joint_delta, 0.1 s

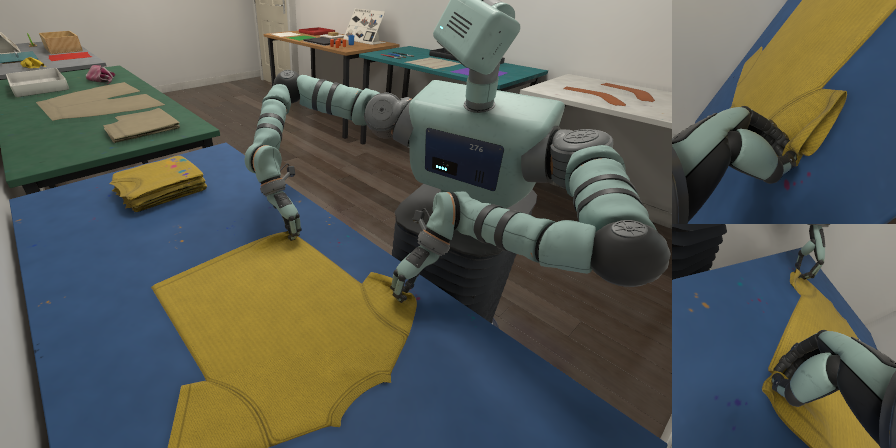R joints 53 100 -57 118 -69 48 108, 427 -306 11, 0 0 -100, 29 96 0, 0, tips 15 38 99, 18 50 103, 4 52 103. L joints 95 47 -89 133 71 -100 133, 428 37 11, 0 0 -100, -98 21 0, 0, tips 14 -37 99, 17 -49 102, 4 -51 102. Torso joints 150. Base. Camera 959 270 582, -64 -51 -57, -62 78 0

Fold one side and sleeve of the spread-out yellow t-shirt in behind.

R501494498497495500504499t500507498i500492498m500496500 L498498500495497503496499t500494499i500507499m500502501 B500500500
